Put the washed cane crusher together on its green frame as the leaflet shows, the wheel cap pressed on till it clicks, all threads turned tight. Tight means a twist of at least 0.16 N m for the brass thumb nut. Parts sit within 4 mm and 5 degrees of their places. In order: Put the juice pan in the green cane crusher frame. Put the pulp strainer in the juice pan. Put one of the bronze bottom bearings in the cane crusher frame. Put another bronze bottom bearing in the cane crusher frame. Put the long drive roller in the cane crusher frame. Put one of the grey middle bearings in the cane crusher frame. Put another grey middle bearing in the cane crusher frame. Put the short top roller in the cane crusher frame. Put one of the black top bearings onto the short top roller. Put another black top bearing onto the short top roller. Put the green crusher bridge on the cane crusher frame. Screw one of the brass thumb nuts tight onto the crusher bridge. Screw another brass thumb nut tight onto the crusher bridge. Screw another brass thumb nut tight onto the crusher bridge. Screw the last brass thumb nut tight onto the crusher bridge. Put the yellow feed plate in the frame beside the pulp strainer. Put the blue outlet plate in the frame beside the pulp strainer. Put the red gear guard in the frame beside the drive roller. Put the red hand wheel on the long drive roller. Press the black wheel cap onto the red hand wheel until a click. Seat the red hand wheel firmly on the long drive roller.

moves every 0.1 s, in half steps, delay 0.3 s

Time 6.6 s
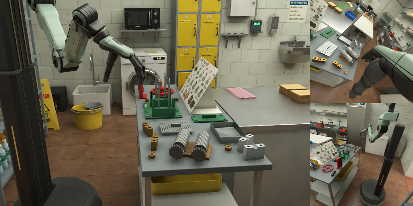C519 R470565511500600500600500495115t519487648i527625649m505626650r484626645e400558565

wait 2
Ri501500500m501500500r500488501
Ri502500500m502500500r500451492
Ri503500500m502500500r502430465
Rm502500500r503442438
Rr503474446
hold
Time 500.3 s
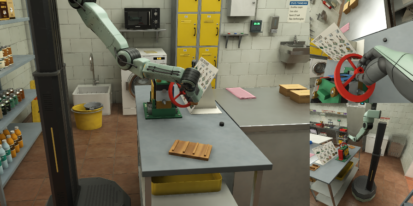C519 R538607600456531584577561518019t520537648i531575650m508575650r487551567e467561590

R458532452507522528500
R453532455507522528500i496481493
R445534467507522528500
R439536487507522528500
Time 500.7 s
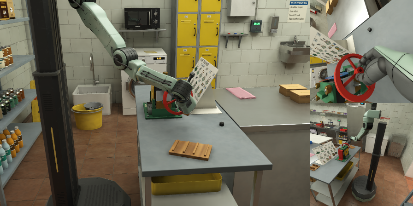C519 R530615588468515593562578509019t520537648i531575650m508575650r487551567e463559582

R448526515507520526500
R461516537507516520500
R475508548504510513500
R486502544502506509500
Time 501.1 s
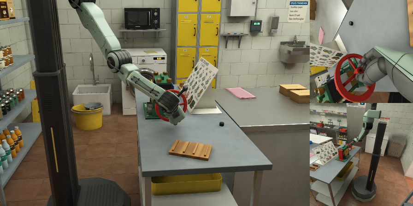C519 R519623583483504598546589504019t520537648i530575650m508575650r487551567e453567583

R494498531503502505500
R496498520
R499498508502500500500
R500498502
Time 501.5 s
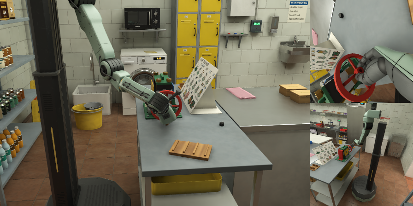C519 R514624591490501599538593503019t520537648i530575650m508575650r487551567e446574591

hold
hold
R500496502500500498500
R499496504501502494500t504533488
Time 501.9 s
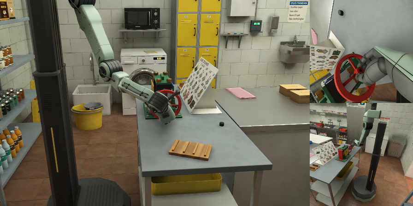C519 R514624594490500600537593503019t520537648i530575650m508575650r487551567e445576593

R497496506502502490500
R497496507502502488500
R499498506501502492500
R499498504501502496500
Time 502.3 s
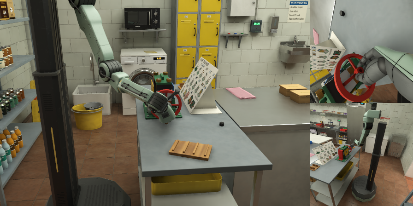C519 R514624594491500600541591503019t520537649i530576650m508575650r487551567e443577594

hold
hold
hold
R500498502
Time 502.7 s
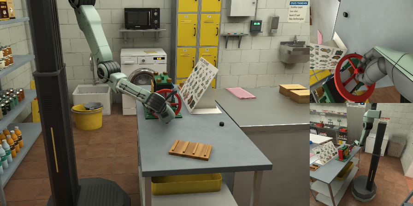C519 R514624595492500600544590503019t520537649i530576650m508575650r487551567e442578595

R499498508
R498498512
R498496512
R498496512
R498498512t503532488
R498498512
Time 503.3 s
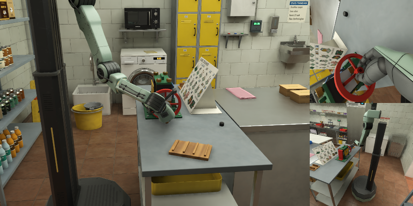C519 R514624597492500600544590503019t520537649i530576650m508575650r487551567e441579597

R498498512
R498498512
R498496512
R500496512
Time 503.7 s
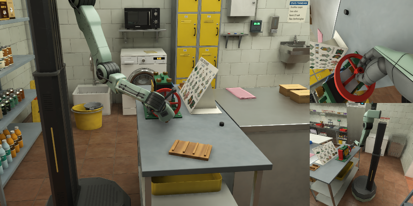C519 R514624599492500600544590503019t520537649i530575650m508575650r487551567e440580598

R500496512
hold
R498498510
hold
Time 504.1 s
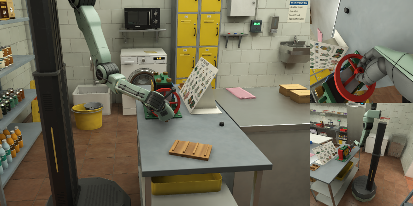C519 R513624601492501600544590503019t519537649i530575650m508575649r487551567e439581600

R500498502
hold
hold
hold
hold
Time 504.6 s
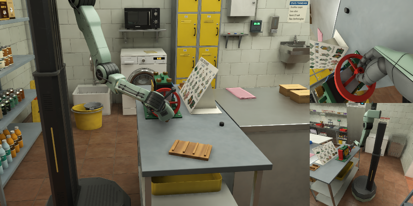C519 R513624601492500600544590503019t519537649i530575650m508575649r487551567e439580600

hold
R499496506
R499496514
R498496524
R496496532
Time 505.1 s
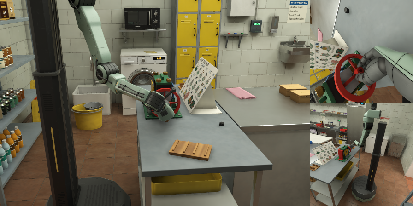C519 R513624601492500600544590503019t519537649i530575650m508575649r487551567e439581600

R496496530
R498496522
R499498516
hold
